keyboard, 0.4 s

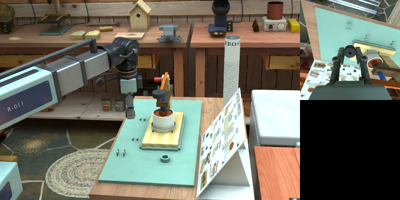R -97 608 1255, 0 100 0, -10 0 99, 32. Base. Camera 1487, -2 41 91, 100 5 0

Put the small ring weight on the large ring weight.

> d53 r70 w37 x31
